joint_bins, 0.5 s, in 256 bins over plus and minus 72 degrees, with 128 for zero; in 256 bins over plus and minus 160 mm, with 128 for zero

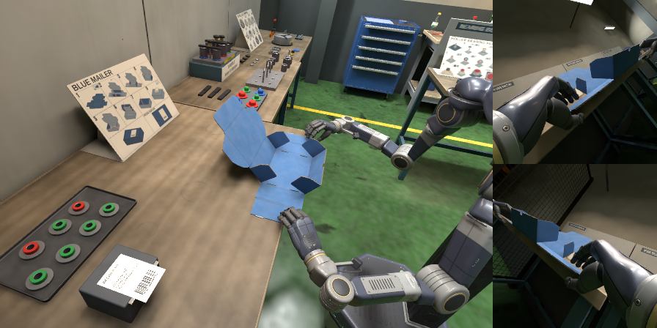R joints 61 26 -36 71 109 -77 -89, 536 -258 853, 54 65 -54, 34 41 84, 31, tips 15 24 125, 21 70 125, 4 70 126, -13 71 122, -28 73 109. L joints 61 25 -36 72 109 -77 -89, 536 257 855, 55 -65 -53, -34 41 -85, 31, tips 15 -24 125, 21 -70 125, 4 -70 125, -12 -70 121, -27 -73 109. Torso joints 495. Base. Camera 541 832 1481, 20 -77 -61, -95 -31 8

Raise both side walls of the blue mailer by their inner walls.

128 128 128 128 128 128 128 51 128 133 128 128 124 128 128 123 128 128 124 128 128 124 128 128 128 128 128 128 128 128 54 128 123 128 128 131 128 128 132 128 128 132 128 128 132 128 128 128 128 128
